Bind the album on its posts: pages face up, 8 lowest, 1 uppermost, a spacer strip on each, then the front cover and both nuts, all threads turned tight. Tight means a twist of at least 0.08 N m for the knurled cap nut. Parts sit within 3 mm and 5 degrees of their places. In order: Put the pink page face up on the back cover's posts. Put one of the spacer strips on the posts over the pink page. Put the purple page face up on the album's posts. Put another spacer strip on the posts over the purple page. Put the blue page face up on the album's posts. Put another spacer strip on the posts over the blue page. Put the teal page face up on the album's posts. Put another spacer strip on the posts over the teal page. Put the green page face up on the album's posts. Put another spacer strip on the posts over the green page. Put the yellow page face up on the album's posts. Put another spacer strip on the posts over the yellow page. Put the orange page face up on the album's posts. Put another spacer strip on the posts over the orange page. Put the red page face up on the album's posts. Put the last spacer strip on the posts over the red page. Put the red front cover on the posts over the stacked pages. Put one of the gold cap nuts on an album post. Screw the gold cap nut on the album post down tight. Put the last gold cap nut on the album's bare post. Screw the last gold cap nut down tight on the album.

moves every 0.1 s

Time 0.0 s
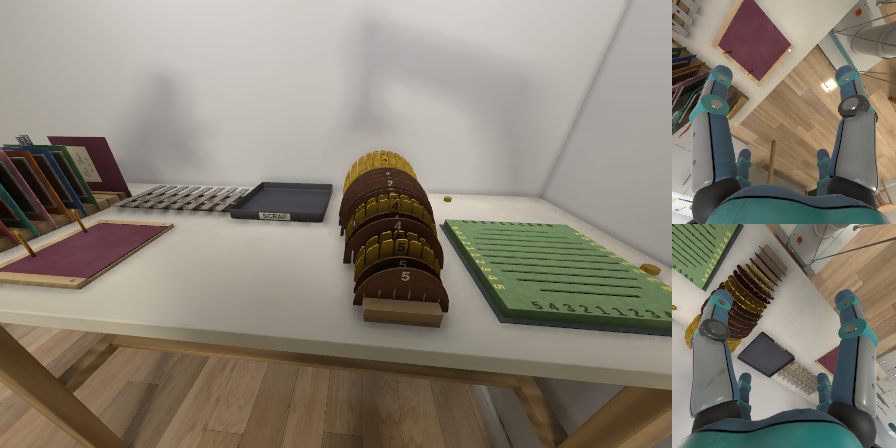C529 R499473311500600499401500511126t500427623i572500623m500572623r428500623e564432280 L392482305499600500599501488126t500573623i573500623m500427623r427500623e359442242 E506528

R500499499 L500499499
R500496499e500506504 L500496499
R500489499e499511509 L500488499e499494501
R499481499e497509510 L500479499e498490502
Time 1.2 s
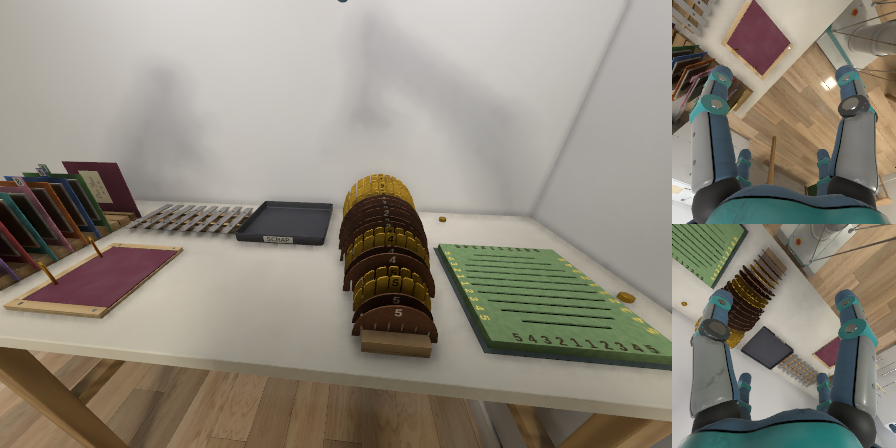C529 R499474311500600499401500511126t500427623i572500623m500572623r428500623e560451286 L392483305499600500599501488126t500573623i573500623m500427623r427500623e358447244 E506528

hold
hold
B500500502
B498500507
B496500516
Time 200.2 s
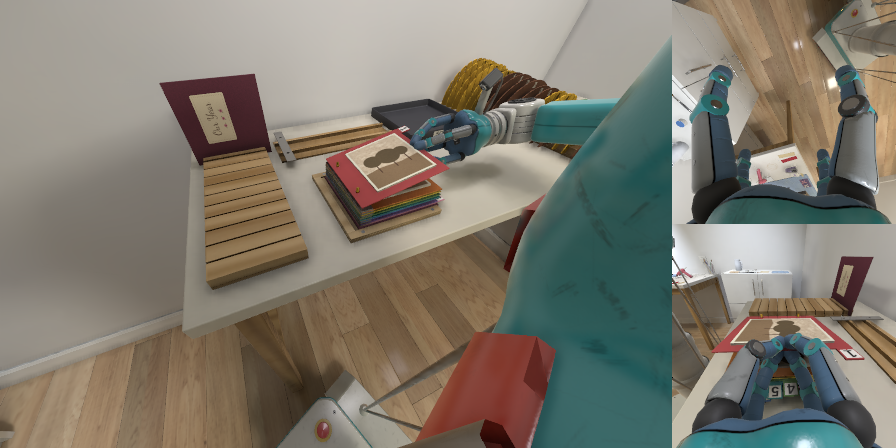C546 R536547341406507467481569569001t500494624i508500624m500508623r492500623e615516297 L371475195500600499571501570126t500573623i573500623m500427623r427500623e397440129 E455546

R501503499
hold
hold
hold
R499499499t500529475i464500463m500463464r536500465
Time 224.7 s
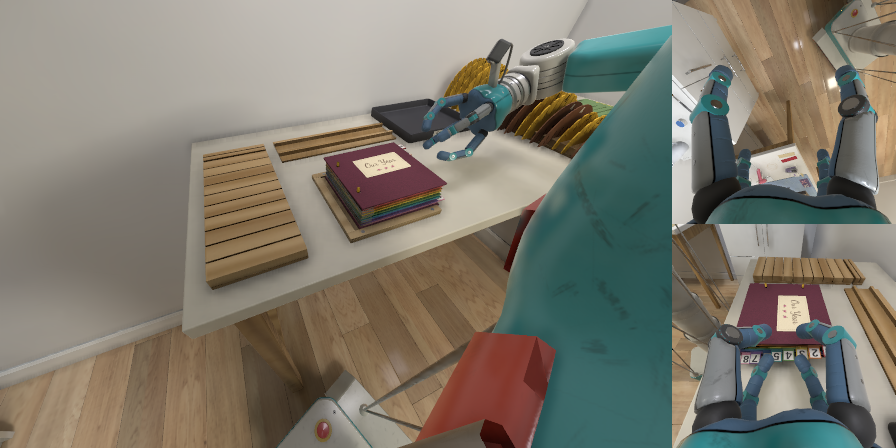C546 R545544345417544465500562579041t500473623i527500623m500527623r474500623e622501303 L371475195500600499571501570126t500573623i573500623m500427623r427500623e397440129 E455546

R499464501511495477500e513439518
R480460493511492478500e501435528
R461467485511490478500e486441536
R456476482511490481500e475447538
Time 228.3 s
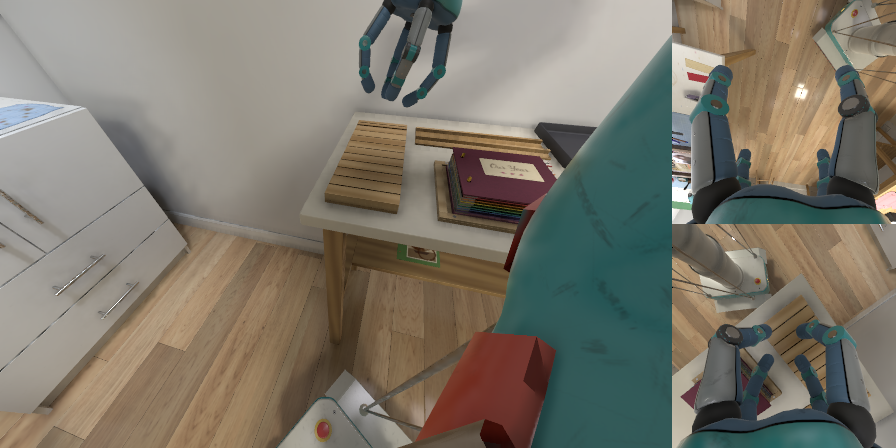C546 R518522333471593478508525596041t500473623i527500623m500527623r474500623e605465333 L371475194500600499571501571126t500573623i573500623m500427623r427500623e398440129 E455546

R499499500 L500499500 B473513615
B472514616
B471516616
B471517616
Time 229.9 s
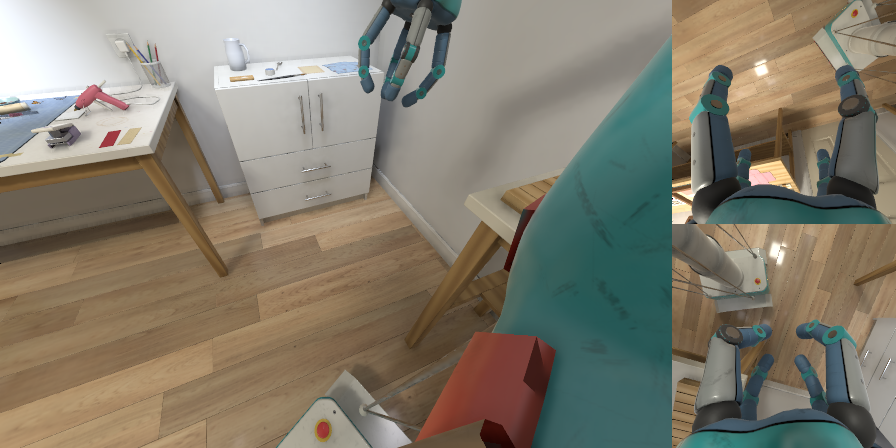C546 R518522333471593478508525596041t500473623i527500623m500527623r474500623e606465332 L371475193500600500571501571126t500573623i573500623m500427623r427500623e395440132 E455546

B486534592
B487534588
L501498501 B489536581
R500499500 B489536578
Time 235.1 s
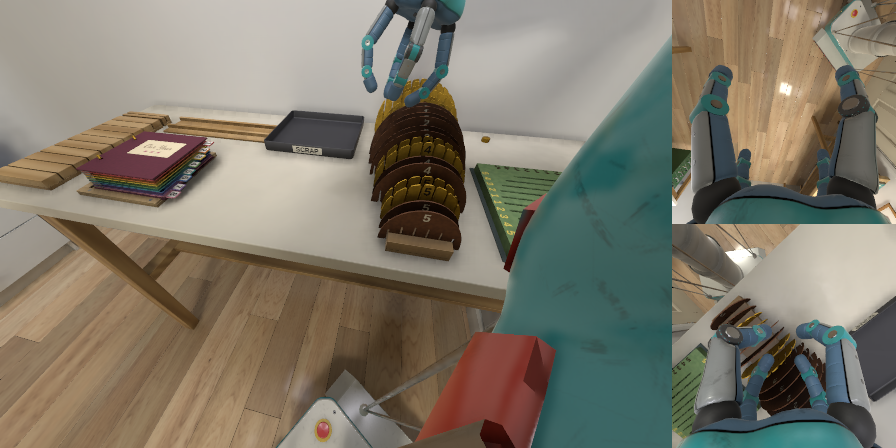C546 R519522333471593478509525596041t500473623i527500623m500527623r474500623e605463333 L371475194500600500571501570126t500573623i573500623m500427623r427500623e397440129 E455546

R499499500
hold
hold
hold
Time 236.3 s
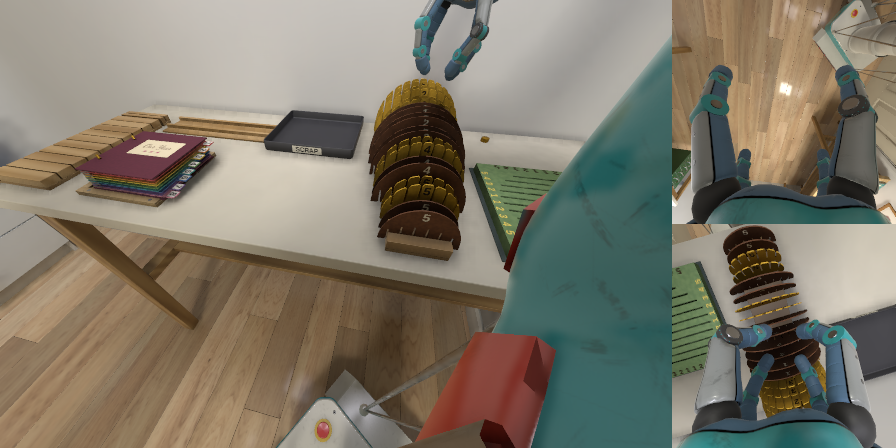C546 R538519349478595476468517593041t500473623i527500623m500527623r474500623e603437325 L371475194500600499571501570126t500573623i573500623m500427623r427500623e397440129 E455546

R539495532505474501500
R539499530505474501500
R537501527505474501500
R535504524506474500500
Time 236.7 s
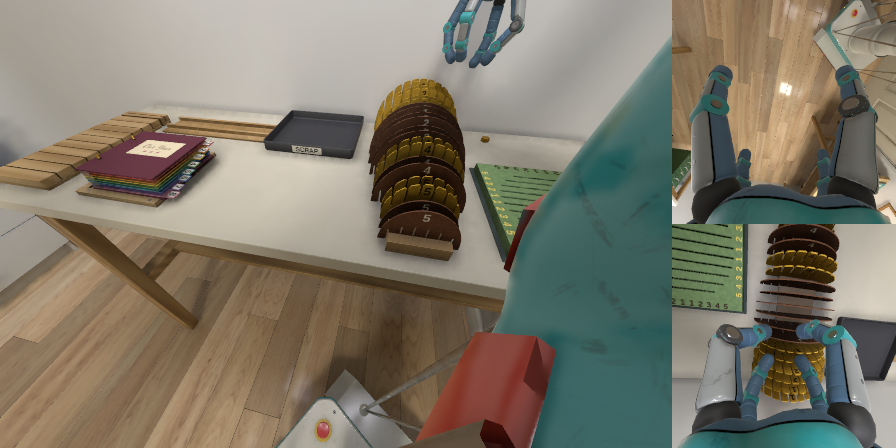C546 R556518364486596476431508572041t500473623i527500623m500527623r474500623e604436325 L371475194500600499571501570126t500573623i573500623m500427623r427500623e397440129 E455546

R534507523506474500500
R533510522505474500500
R531513520505474500500
R529517518506475500500
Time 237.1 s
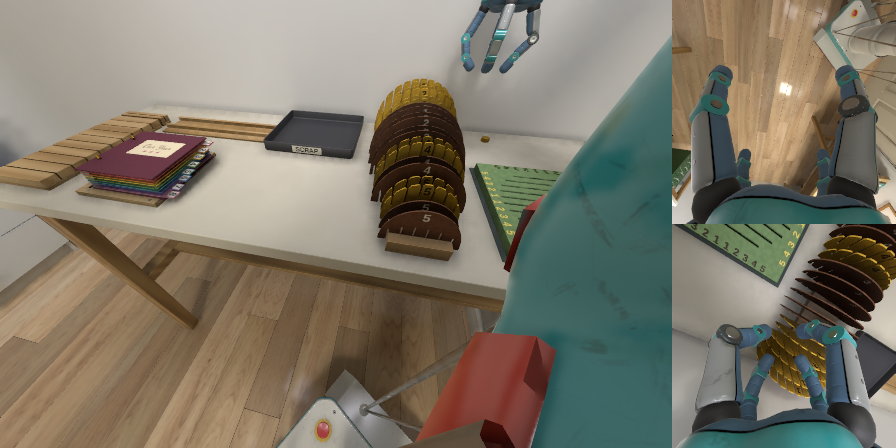C546 R570524373494598480409503541041t500473623i527500623m500527623r474500623e606441326 L371475194500600499571501570126t500573623i573500623m500427623r427500623e397440129 E455546

R528518516506475500500
R526519515505474500500
R524521513505474501500
R522522512505475501500
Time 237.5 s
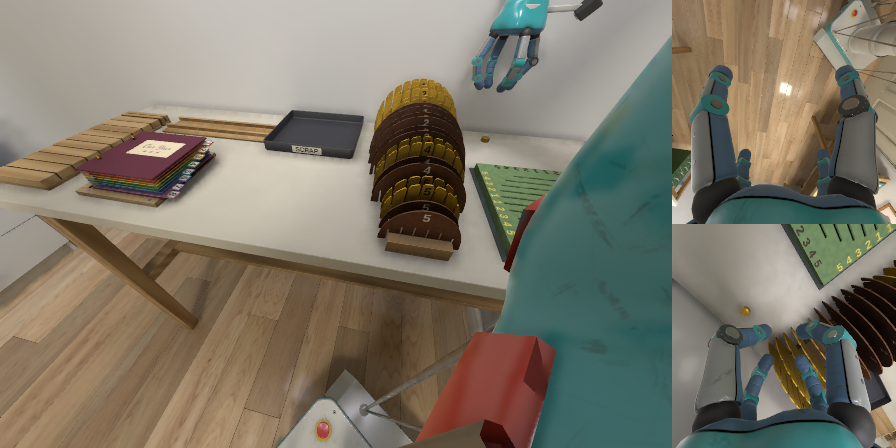C546 R581533380499599487400499504041t500473623i527500623m500527623r474500623e608447327 L371475194500600499571501570126t500573623i573500623m500427623r427500623e397440129 E455546

R520523511506475501500
R519524509505474501500
R519525509505474501500
R517527509505476501500e507525500
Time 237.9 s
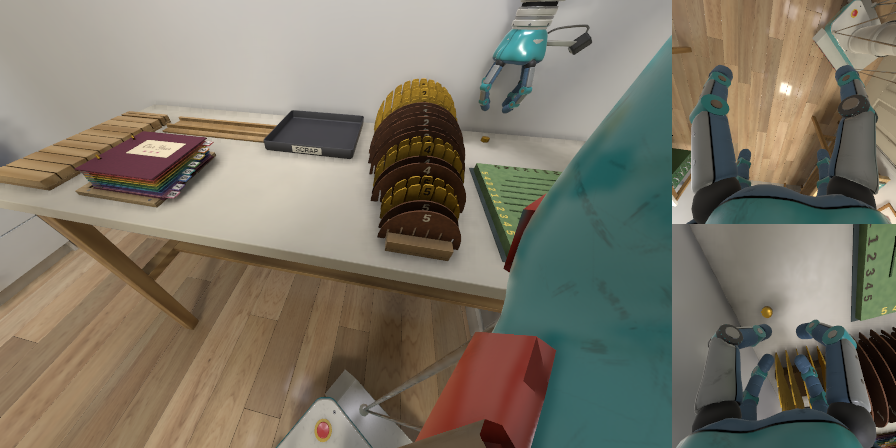C546 R590545384501600495406499466041t500473623i527500623m500527623r474500623e610454327 L371475194500600499571501570126t500573623i573500623m500427623r427500623e397440129 E455546

R515528508504478501500
R512526505503483501500
R507522503503489501500
R503512501502495500500
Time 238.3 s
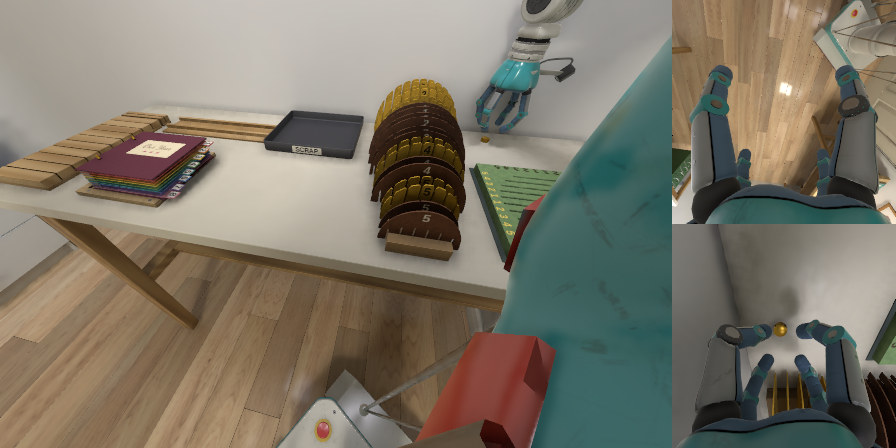C546 R594556387500600499416499446041t500473623i527500623m500527623r474500623e612465327 L371475194500600499571501570126t500573623i573500623m500427623r427500623e397440129 E455546

R501503500
hold
hold
hold
hold
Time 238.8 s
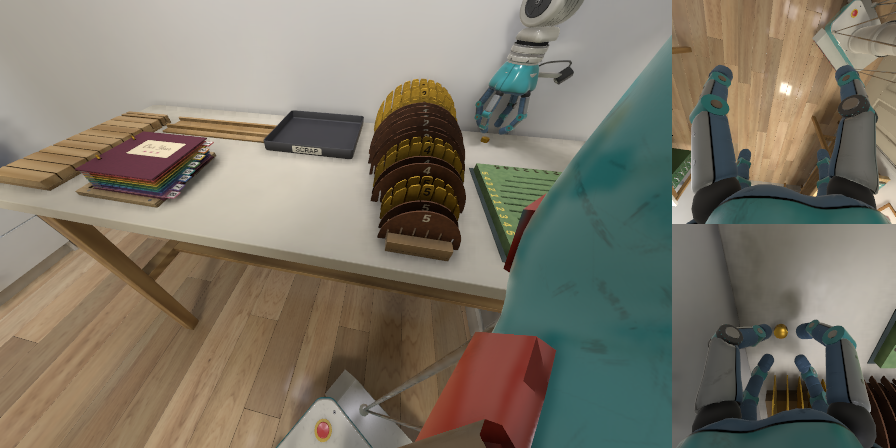C546 R594556387500600500416500446041t500473623i527500623m500527623r474500623e612466327 L371475194500600499571501570126t500573623i573500623m500427623r427500623e397440129 E455546

hold
R500498500
hold
hold
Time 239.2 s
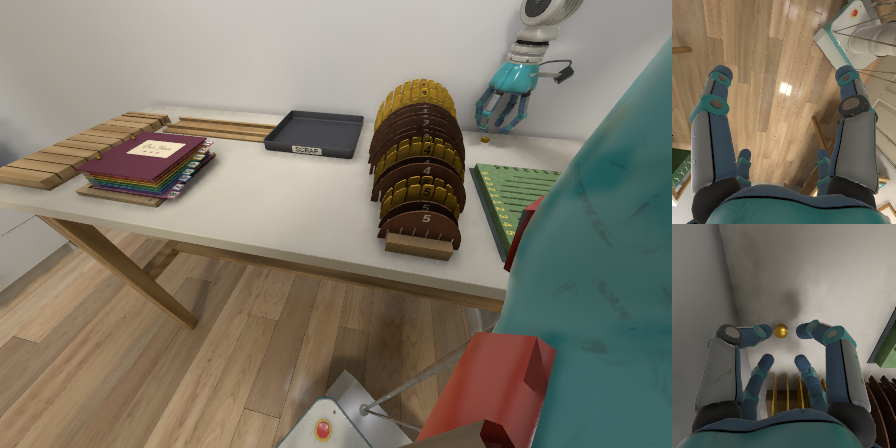C546 R594556387500600500416500446041t500473623i527500623m500527623r474500623e612466327 L371475194500600499571501570126t500573623i573500623m500427623r427500623e397440129 E455546

R500499500
hold
R501502500t500504500i495500500m500496500r504500499
R502508502r504500499
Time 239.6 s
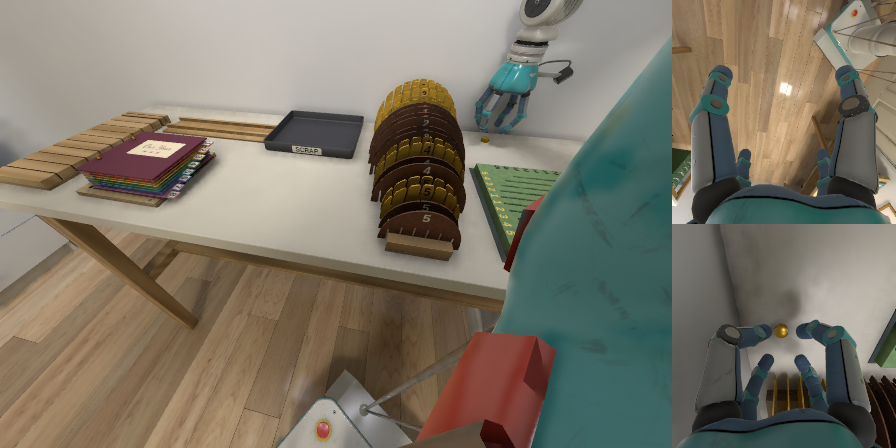C546 R594557387500600500416500446039t500474623i526500623m500527623r474500623e612467327 L371475194500600499571501570126t500573623i573500623m500427623r427500623e397440129 E455546

R502512502m500496500r504500500
R501513501t500502500i495500499m500495499r505500499
R501509501500499500500t500509496i486500494m500485494r515500494
Rt500502500i495500499m500496499r504500499
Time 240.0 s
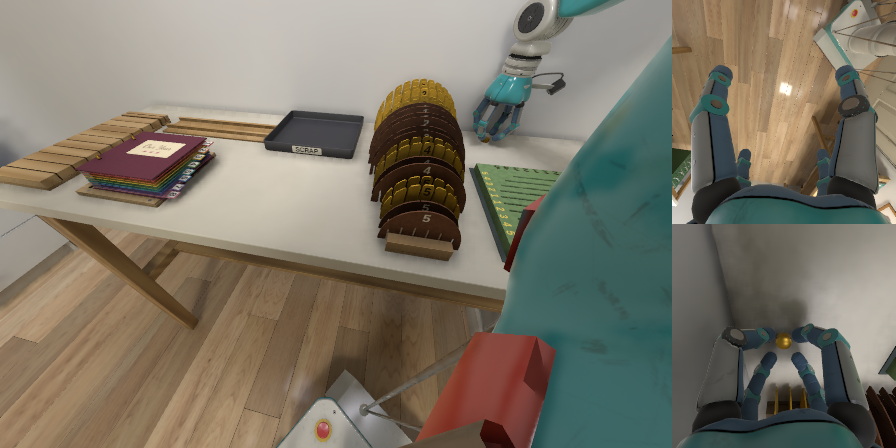C546 R594562388500600499416500446027t500479622i518500622m500519621r482500622e612472327 L371475194500600499571501570126t500573623i573500623m500427623r427500623e397440129 E455546

Rt500507498i489500496m500490496r510500496
Rt500496502i508500503m500507503r492500503
Ri508500503
Rt500495502
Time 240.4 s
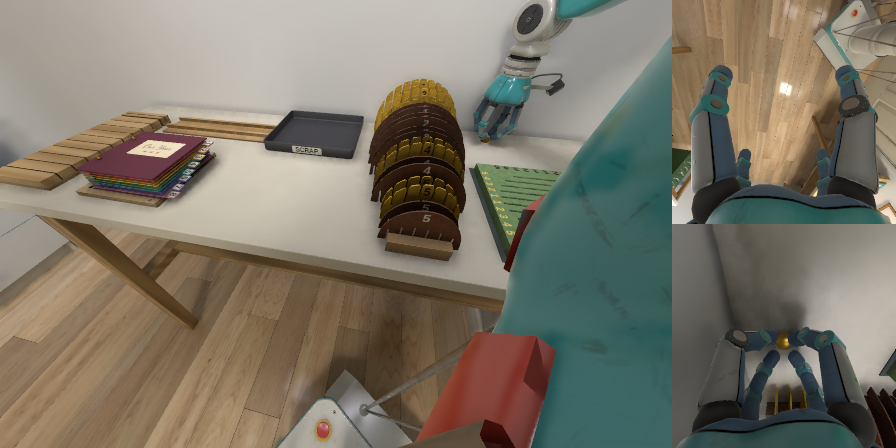C546 R594562388500600499416500445025t500480622i518500622m500518622r482500622e611472327 L371475194500600499571501570126t500573623i573500623m500427623r427500623e397440129 E455546

R501500499500501500500
R502501499
R501502500
R500502500
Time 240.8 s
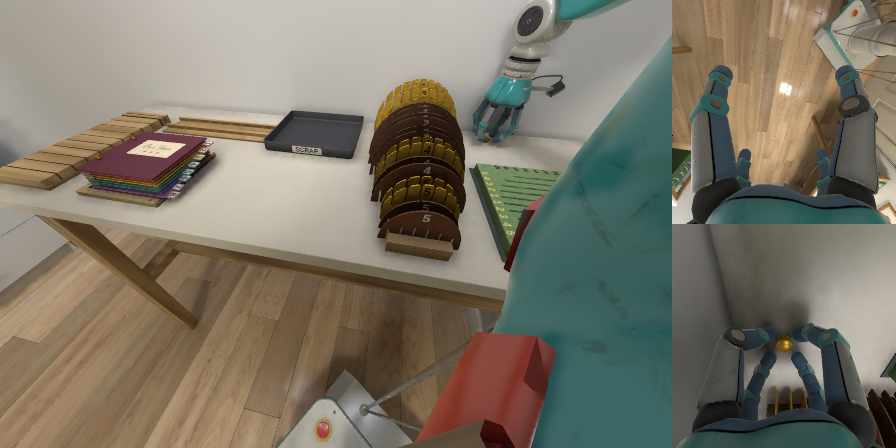C546 R595563388500600499416500446030t500478623i522500623m500522623r478500623e611473327 L371475194500600499571501570126t500573623i573500623m500427623r427500623e397440129 E455546

R500502500
R501502499
R500502499
R500502500
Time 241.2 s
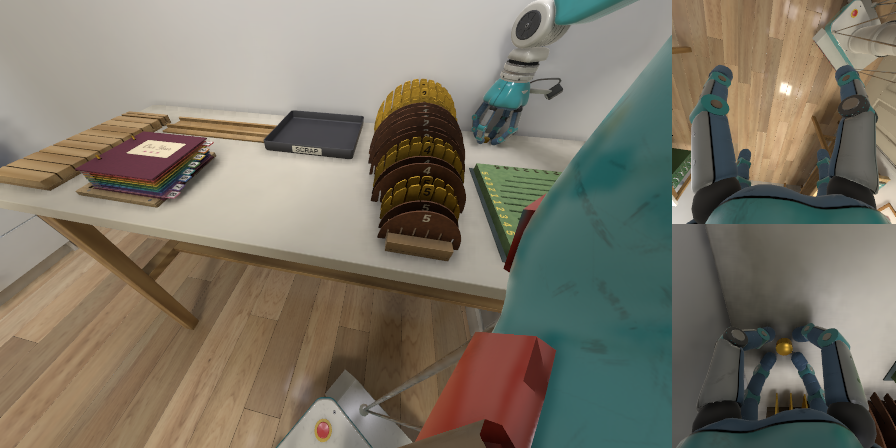C546 R595564388500600500416500446031t500478623i522500623m500522623r478500623e611474327 L371475194500600499571501570126t500573623i573500623m500427623r427500623e397440129 E455546

R500499500
hold
hold
hold
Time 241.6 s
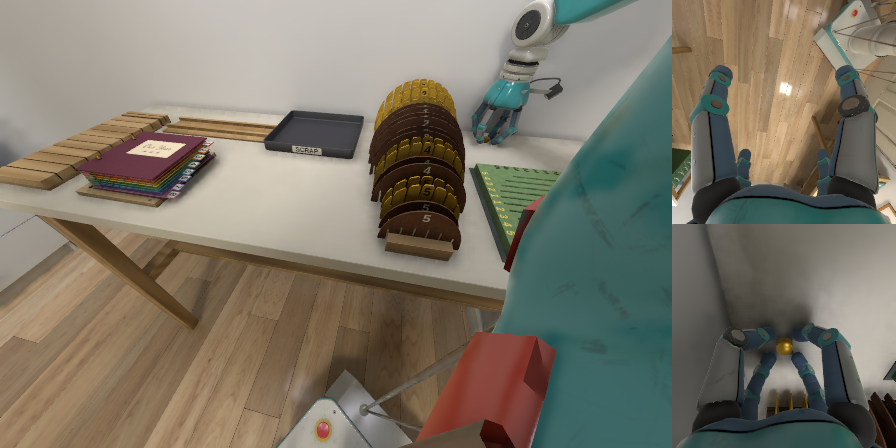C546 R595564388500600499416500446031t500478623i522500623m500522623r478500623e611474327 L371475194500600499571501570126t500573623i573500623m500427623r427500623e397440129 E455546

hold
hold
hold
R500498500
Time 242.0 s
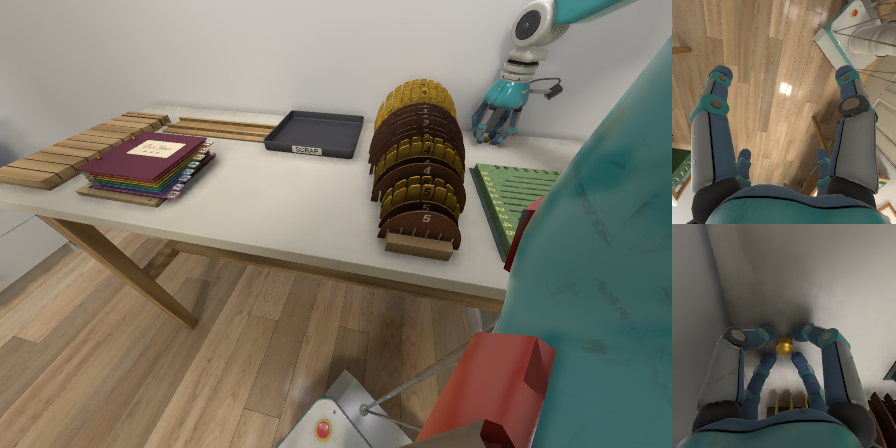C546 R595564388500600499416500446031t500478623i522500623m500522623r478500623e611474327 L371475194500600499571501570126t500573623i573500623m500427623r427500623e397440129 E455546

hold
hold
hold
Rt500505500i495500500m500496500r504500500
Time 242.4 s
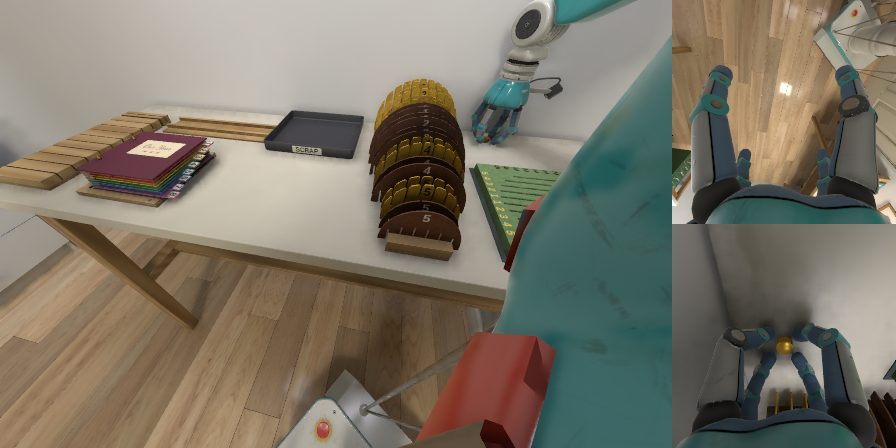C546 R595564388500600499416500446031t500478623i522500623m500522623r478500623e611474327 L371475194500600499571501570126t500573623i573500623m500427623r427500623e397440129 E455546

hold
Rt500505500i494500500m500496500r504500500
Rt500505500i494500500m500496500r504500500
Rt500505500i494500500m500496500r504500500
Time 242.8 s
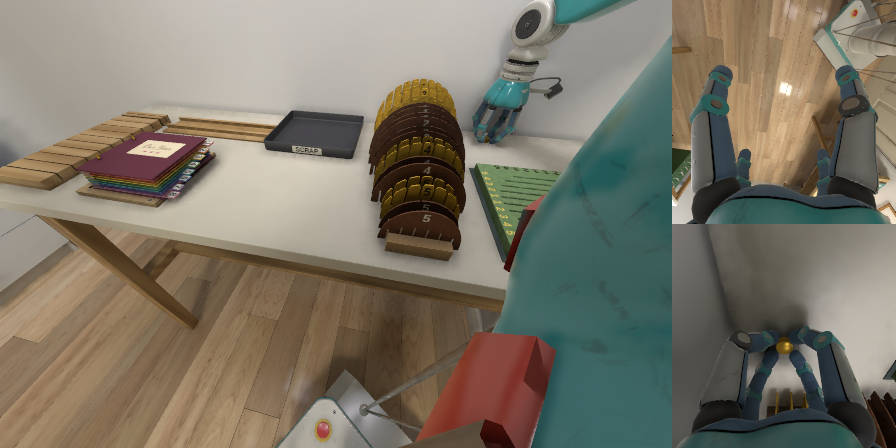C546 R595564388500600499416500446021t500484623i516500624m500518623r482500623e611474327 L371475194500600499571501570126t500573623i573500623m500427623r427500623e397440129 E455546

Rt500505500i494500500m500496500r504500500
Rt500505500i494500499m500495500r505500500
Rt500501499i497500498m500498499r501500499
Rt500504497i492500495m500493496r507500496
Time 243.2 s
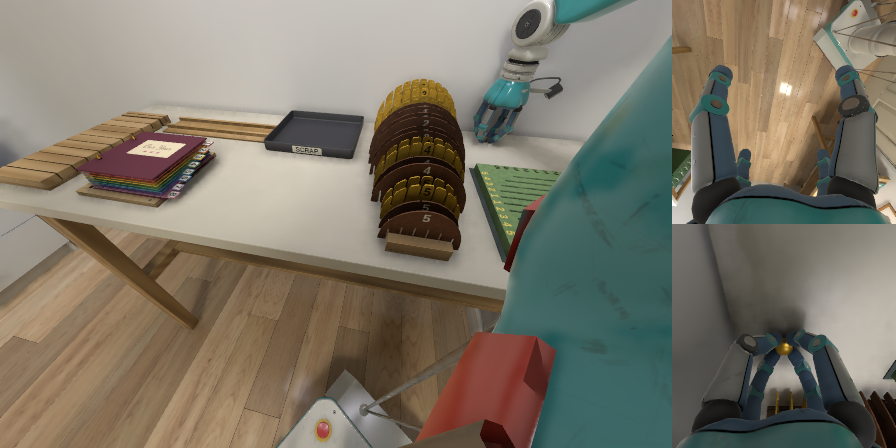C546 R595564388500600499416500446015t500487624i513500624m500516624r484500624e611474327 L371475194500600499571501570126t500573623i573500623m500427623r427500623e397440129 E455546

Rt500508495i488500493m500488493r512500493
Rr512500494
Rm500489495
hold
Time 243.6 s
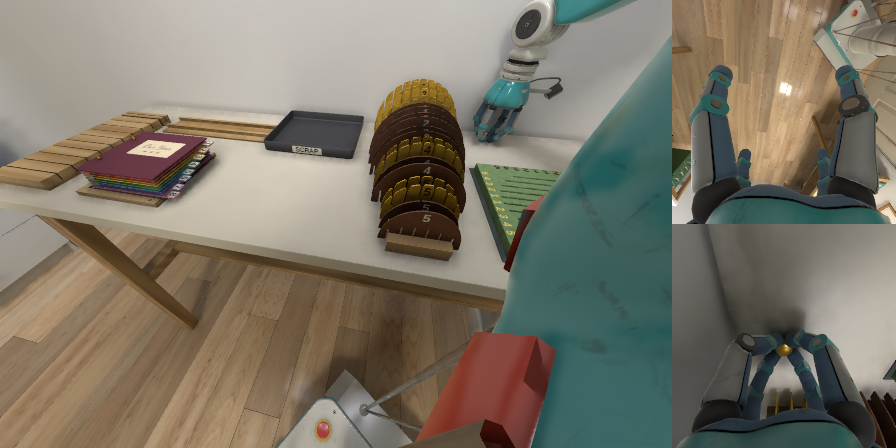C546 R595564388500600499416500446013t500488622i511500623m500515622r485500622e611474327 L371475194500600499571501570126t500573623i573500623m500427623r427500623e397440129 E455546

hold
R499487499
R496473498500498500500
R487461496500494500500
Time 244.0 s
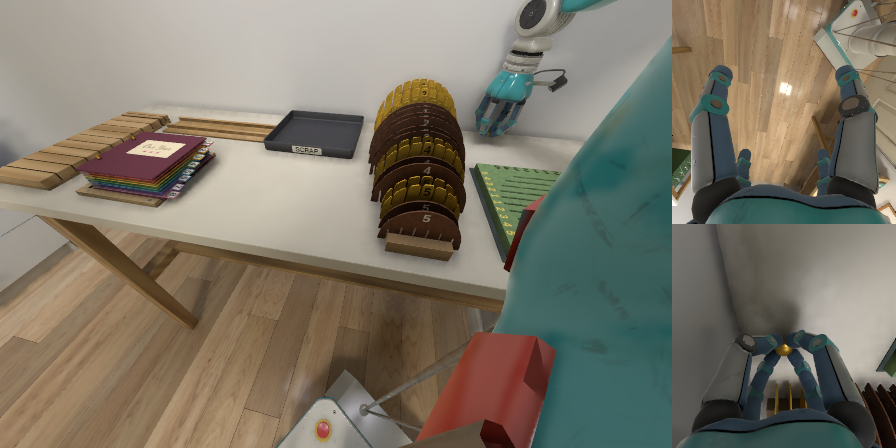C546 R594558388500600500416500445013t500488622i511500623m500515623r485500622e612469327 L371475194500600499571501570126t500573623i573500623m500427623r427500623e397440129 E455546

R478453493500491500500
R472449492500489500500
R469449491499488500500
R464453488499486500500
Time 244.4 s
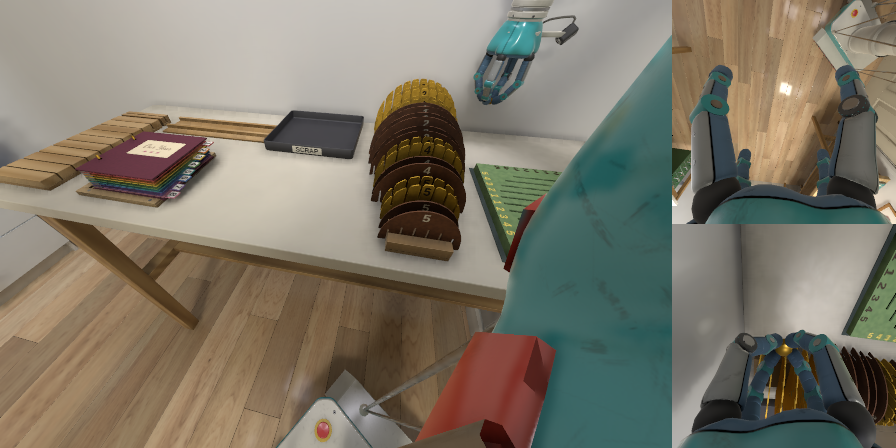C546 R582538384501600500426500432013t500489622i511500623m500515623r485500622e609449327 L371475194500600499571501570126t500573623i573500623m500427623r427500623e397440129 E455546

R458460486499486501500
R451470483499485501500
R448480480499485501500t500506497i490501495m499488494
R446489479500486501500
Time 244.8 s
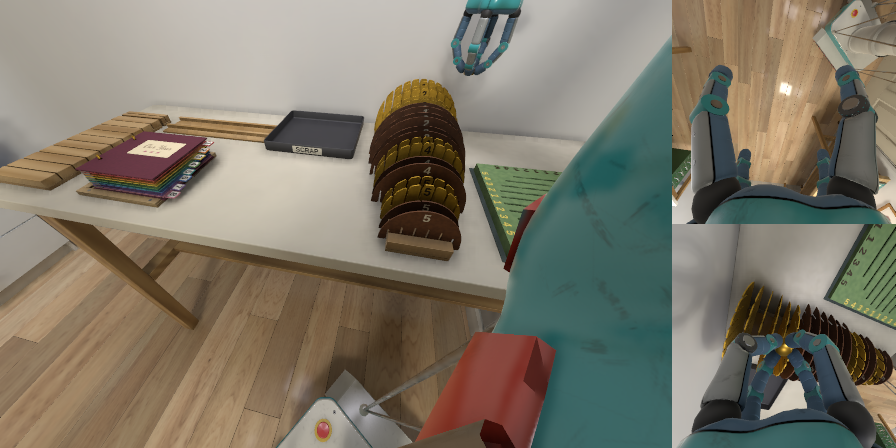C546 R562524377500600498444499417013t500488622i511500623m500515623r485500622e607445327 L371475195500600499571501570126t500573623i573500623m500427623r427500623e397440129 E455546

R445494479500486501500
R443497479500487500500
R442499479500487500500
R442500480500487501500
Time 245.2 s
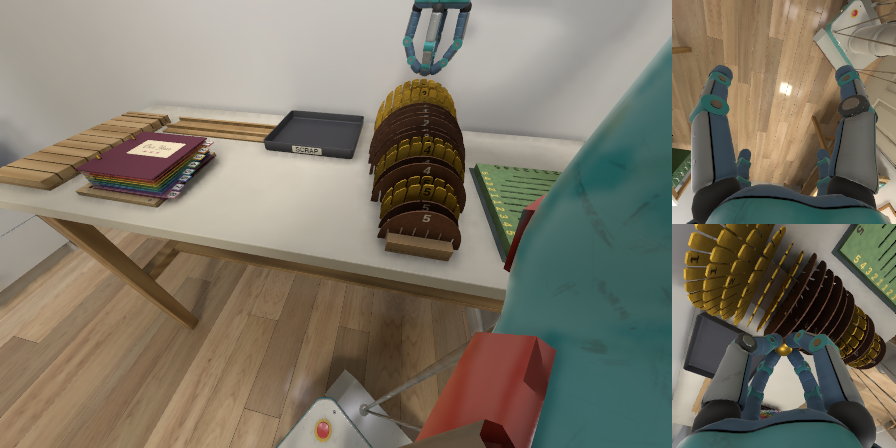C546 R540523369500600499459499409013t500488622i511500623m500515623r485500622e602468335 L371475194500600499571501570126t500573623i573500623m500427623r427500623e397440129 E455546

R443500480500488501500i490501495m499488494r512501494
R444500480501489501500i490501495m499488494r512501494
R446498481501489501500i490501495m499488494r512501494
R455496484500490501500i490501495m499488494r512501494
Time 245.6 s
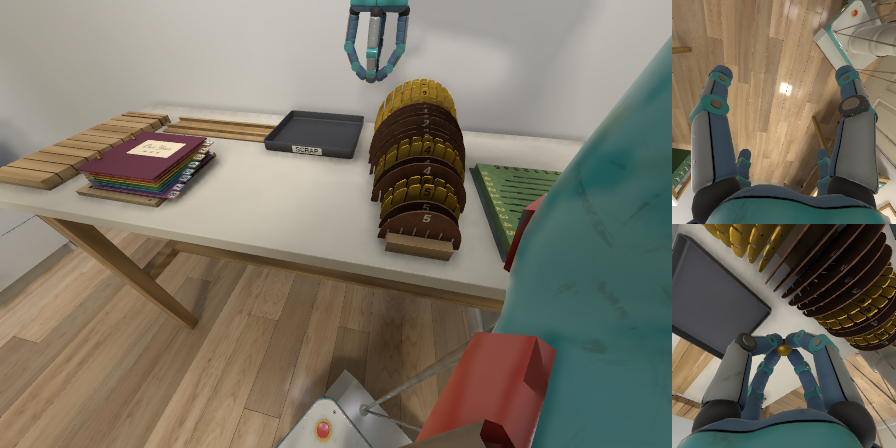C546 R513523359500600500479500402013t500488622i511500623m500515623r485500622e583481344 L371475194500600499571501570126t500573623i573500623m500427623r427500623e397440129 E455546

R467494488500492501500i490501495m498488494r512501494e470502509
R483496493i490501495m498488494r512501494e484496505
Ri490501495m498488494r512501494
Ri490501495m498488494r512501494
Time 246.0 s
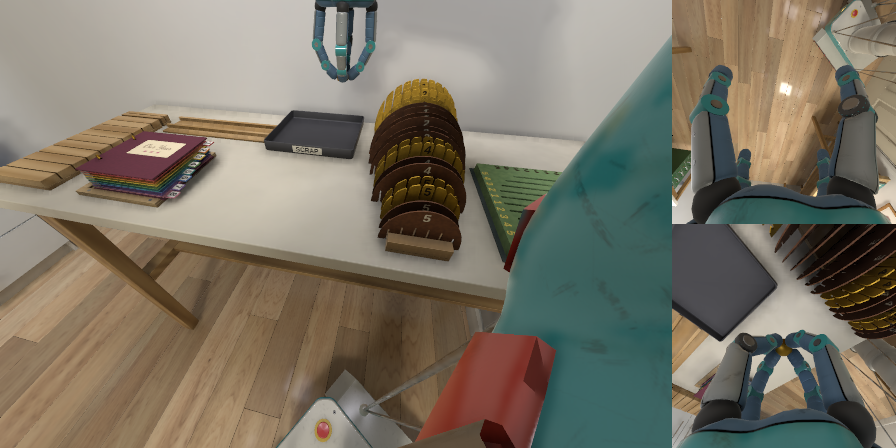C546 R503522356499600500486500401013t500488622i511500623m500515623r485500622e575481346 L371475194500600500571501570126t500573623i573500623m500427623r427500623e397440129 E455546

R501499500500500500500i491501496m498488494r512501494
Ri491501496m498488494r512501494
Ri491501496m498488494r512501494 B507500504
Ri490501495m498488494r512501494 B518500511
